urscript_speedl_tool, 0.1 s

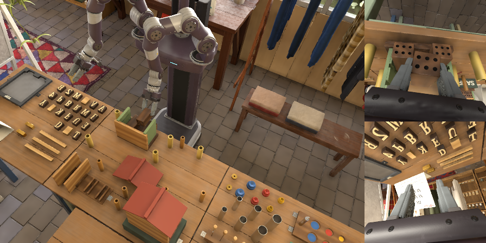R -524 1119 1127, -58 70 -42, 59 0 -81, 44. L -114 1250 1007, -18 80 -57, 88 -13 -47, 48. Base. Camera 1352, 5 80 60, 100 -6 0

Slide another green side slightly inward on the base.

speedl(in_tool([0.000, 0.000, 0.000, 0.00, 0.00, 0.00]), a=5) # right
rq_move(136) # right
speedl(in_tool([0.011, -0.008, 0.010, -0.10, 0.04, 0.14]), a=5) # left
rq_move(148) # left
set_base([0.000, 0.000, 0.00])
